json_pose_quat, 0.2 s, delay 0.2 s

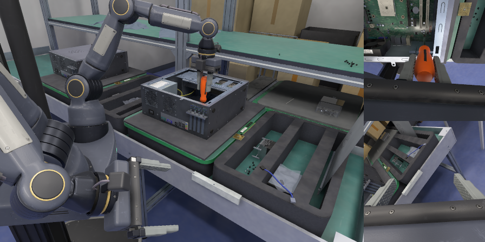R 351 -385 307, 83 32 -46, 5 -87 -50, 110. L 532 152 325, -3 -7 -100, 68 -74 3, 32. Camera 333 -728 672, 11 87 -49, 99 -12 2
{"right": {"position": [0.351, -0.385, 0.307], "rotation": [0.239, -0.850, 0.098, -0.459], "gripper": 0.110}, "left": {"position": [0.532, 0.152, 0.325], "rotation": [0.027, 0.931, 0.362, -0.025], "gripper": 0.032}}

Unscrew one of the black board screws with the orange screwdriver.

{"left": {"position": [0.533, 0.151, 0.323], "rotation": [0.014, 0.696, 0.717, -0.035], "gripper": 0.000}}
